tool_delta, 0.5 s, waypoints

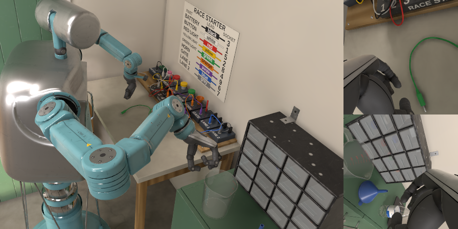R 163 697 707, 14 87 -48, 96 0 29, 12, tips 17 28 107, 17 66 108, 7 43 74. L -144 923 1411, -27 87 -42, -13 -47 -88, 12, tips 17 -28 107, 18 -66 107, 7 -44 74. Base. Camera 994, 5 58 82, 100 -9 0

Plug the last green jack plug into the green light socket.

R500500500t500500500i500501500m500500500 L503492501496500576500t500500499i500500500m500500500 B500500500
